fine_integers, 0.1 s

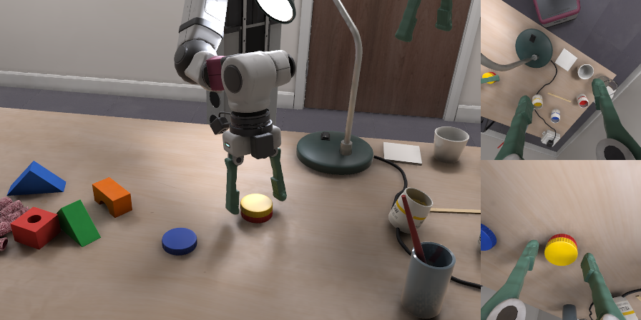R 494 -424 33, 20 -3 -98, 17 99 0, 75. L 521 -77 274, 0 0 -100, 0 100 0, 100. Camera 1047 -880 533, -68 52 -51, 60 80 2
49355,-42395,3282,2538,29221,-228,7454,52148,-7693,27394,30,-31413,1,10000

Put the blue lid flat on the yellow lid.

49368,-43454,5540,2535,29207,-239,7454,52138,-7703,27402,24,-31416,5,10000
